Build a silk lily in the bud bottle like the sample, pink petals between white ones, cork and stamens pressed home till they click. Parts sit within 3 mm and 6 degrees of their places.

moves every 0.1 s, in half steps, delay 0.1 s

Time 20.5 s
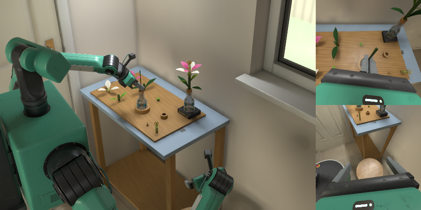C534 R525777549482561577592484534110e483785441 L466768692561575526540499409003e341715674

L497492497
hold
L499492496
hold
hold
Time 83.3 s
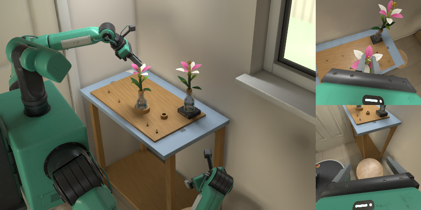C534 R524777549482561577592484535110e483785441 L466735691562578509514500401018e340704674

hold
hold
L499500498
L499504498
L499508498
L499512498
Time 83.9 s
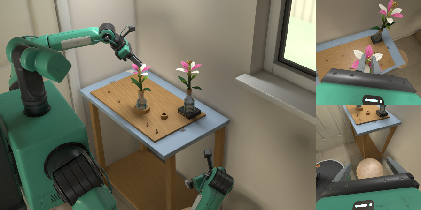C534 R524776548482561577592484535110e483785441 L466735691562577510514501401018e340704674

L499516498
L501520498
L501524498
L501528498
L499532498
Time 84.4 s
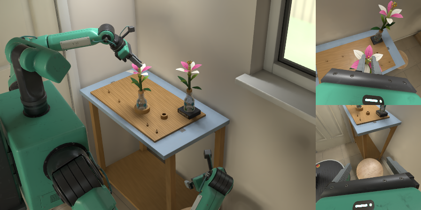C534 R524776548482561577592484534110e483784441 L466735691564576510514501401018e339704674

L498534499
hold
hold
L499528498
L499528498
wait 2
L499520498
L499514498
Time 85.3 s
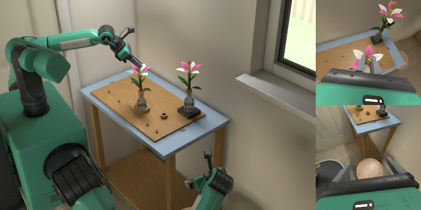C534 R524776548482561577592484534110e483785441 L466736691564576510515501401018e339705674

L498504499
L499498498
L499494498
L499492498
L499490498
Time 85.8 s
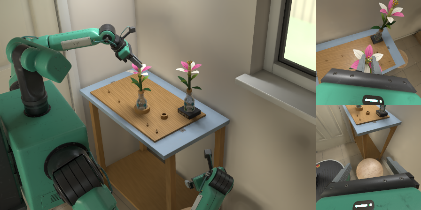C534 R525776549482561577592484535110e483785441 L466736691562578509514500401018e340705674

hold
hold
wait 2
L499500496
L499502496
L499502498
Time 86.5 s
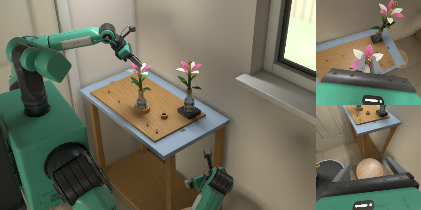C534 R524776549482561577592484535110e483785441 L466736691562578509514500401018e340705674

L499498498500500500516
hold
L497496497
hold
hold
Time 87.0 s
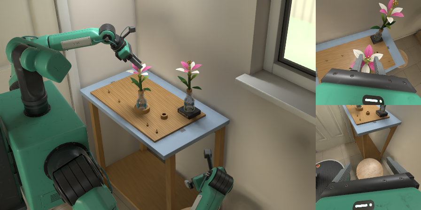C534 R524776549482561577592484535110e483785441 L466736691562578509514500401034e340705674

hold
hold
L489484495
L477470493
L467452493
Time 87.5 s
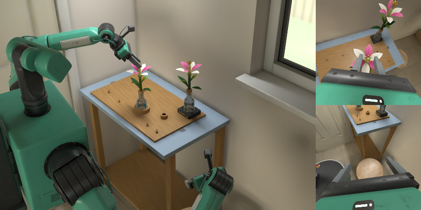C534 R525777549482561577592484535110e483785441 L463733690562578509514500401034e338704673

L459440490500500500536
L455430489
L455428491
L461436491
L467448493
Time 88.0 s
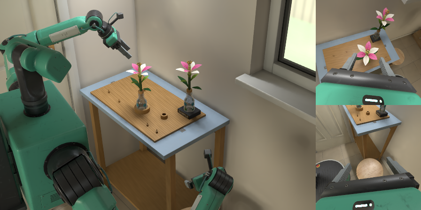C534 R524776548482561577592484535110e483785441 L451714688562578509514501401070e330702671

L477460493
L483472495
L490486497
L497494497
hold
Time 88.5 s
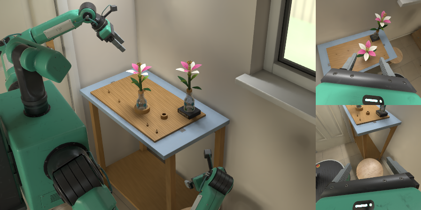C534 R524776549482561577592484535110e483785441 L448710688562578509514500401070e329702670

hold
hold
hold
hold
hold
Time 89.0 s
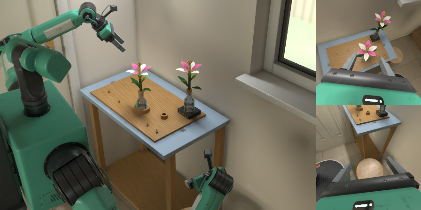C534 R524776549482561577592484535110e483785441 L448710688562578509514500401070e329702670

hold
hold
hold
hold
hold
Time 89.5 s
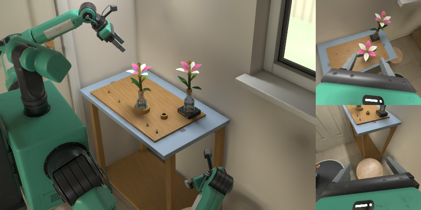C534 R524776549482561577592484535110e483785441 L448710688562578509514500401070e329702670

done
